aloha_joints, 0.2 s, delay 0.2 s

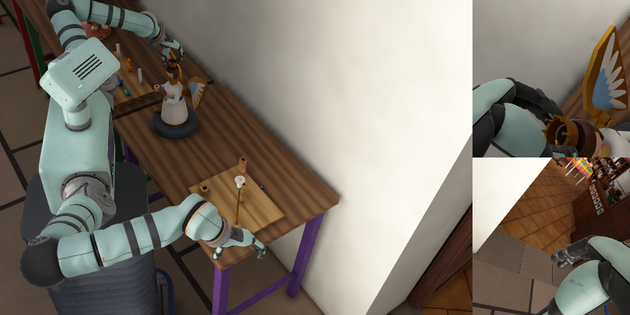R joints 42 128 -27 113 135 -67 36, 373 -422 490, 0 0 -100, 100 0 0, 81, tips 13 -10 103, 18 89 104, 3 90 105. L joints 73 138 -94 120 105 -38 28, 283 562 320, 0 1 -100, -96 -28 0, 33, tips 13 -14 104, 21 -58 106, 5 -60 106. Torso joints 352. Base. Camera 221 -992 1433, 15 67 -73, 99 -15 6
[1.276, 2.400, -1.633, 2.100, 1.826, -0.671, 0.481, 0.41, 0.013, -0.014, 0.104, 0.021, -0.058, 0.106, 0.005, -0.060, 0.106, 0.730, 2.236, -0.468, 1.975, 2.360, -1.170, 0.627, 1.00, 0.013, -0.010, 0.103, 0.018, 0.089, 0.104, 0.003, 0.090, 0.105, 0.352, 0.000, 0.000, 0.000]

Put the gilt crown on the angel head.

[1.283, 2.410, -1.628, 2.095, 1.861, -0.681, 0.457, 0.49, 0.013, -0.011, 0.104, 0.021, -0.063, 0.106, 0.005, -0.063, 0.106, 0.729, 2.235, -0.467, 1.974, 2.360, -1.170, 0.628, 1.00, 0.013, -0.010, 0.103, 0.018, 0.089, 0.104, 0.003, 0.090, 0.105, 0.352, 0.000, 0.000, 0.000]
